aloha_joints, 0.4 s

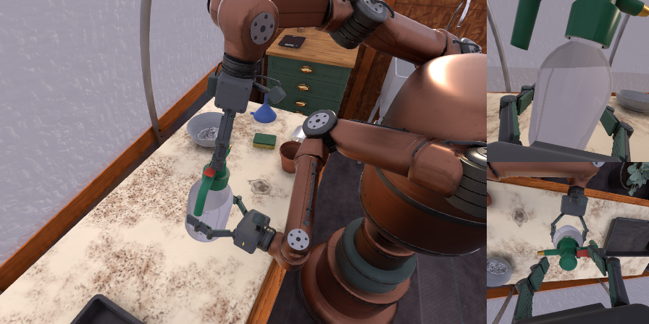R joints 123 1 -86 31 -61 84 39, 552 303 349, 17 19 -97, -30 94 13, 92. L joints 84 -23 125 129 32 -104 70, 602 341 150, 99 -13 6, -11 -97 -21, 117. Torso joints 454. Camera 341 664 737, 28 -64 -72, -92 -39 -1
[1.461, -0.409, 2.177, 2.250, 0.561, -1.823, 1.221, 0.85, 2.154, 0.017, -1.497, 0.548, -1.064, 1.460, 0.688, 0.67, 0.454]

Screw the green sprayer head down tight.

[1.463, -0.410, 2.175, 2.254, 0.559, -1.824, 1.223, 0.78, 2.142, 0.020, -1.448, 0.561, -1.120, 1.467, -0.271, 0.67, 0.454]
